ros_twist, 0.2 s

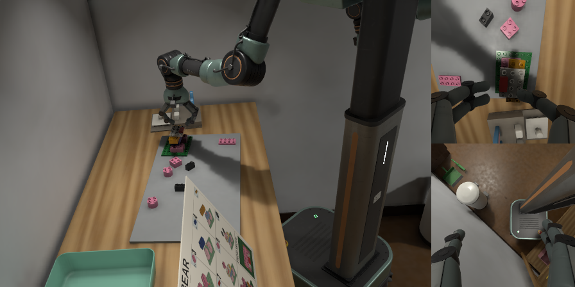R 45 -257 204, -34 -5 -94, -7 100 -3, 126, tips 0 -75 146, 12 74 147, -12 74 147. L 414 383 110, -2 -1 -100, 75 66 -2, 40, tips 0 29 131, 12 -27 132, -12 -28 132. Base. Camera -647 1112 839, 65 -54 -54, -67 -74 -7

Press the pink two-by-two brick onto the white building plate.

right_twist: {linear: {x: 0.000, y: 0.000, z: 0.000}, angular: {x: 0.00, y: 0.00, z: 0.00}}
right_gripper: {position: 0.126}
right_thumb: {thumb_x: 0.000, thumb_y: 0.000, thumb_z: 0.000}
right_index: {index_x: 0.000, index_y: 0.000, index_z: 0.000}
right_middle: {middle_x: 0.000, middle_y: 0.000, middle_z: 0.000}
left_twist: {linear: {x: 0.000, y: 0.000, z: 0.006}, angular: {x: 0.00, y: 0.00, z: 0.00}}
left_gripper: {position: 0.052}
left_thumb: {thumb_x: 0.000, thumb_y: 0.000, thumb_z: 0.000}
left_index: {index_x: 0.000, index_y: 0.000, index_z: 0.000}
left_middle: {middle_x: 0.000, middle_y: 0.000, middle_z: 0.000}
cmd_vel: {linear: {x: 0.000, y: 0.000}, angular: {z: 0.00}}
